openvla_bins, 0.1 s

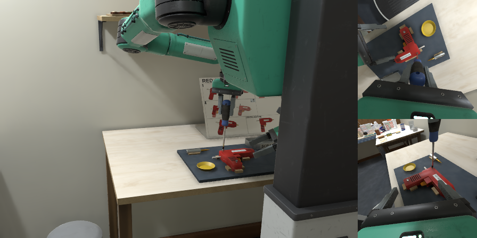R 283 110 1304, -89 42 19, 7 -29 96, 110. L 180 -28 1338, -3 95 30, -93 -14 34, 32. Base. Camera 562, 1 -96 -29

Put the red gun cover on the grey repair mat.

128 128 128 128 128 128 255 128 128 128 129 88 115 1 128 128 128
